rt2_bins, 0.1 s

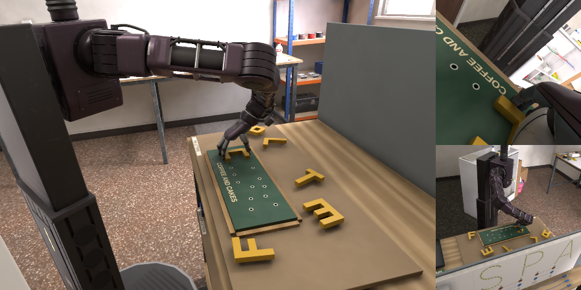R 362 -255 893, 0 1 -100, -79 61 1, 75, tips 13 -5 105, 18 82 105, 4 82 104, -12 75 102, -23 76 91. Base. Camera -273 -765 1341, 66 61 -45, 65 -75 -7

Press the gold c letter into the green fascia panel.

0 128 128 132 128 128 128 66 128 128 128 128 128 128 128 128 128 128 128 128 128 128 128 128 128 128
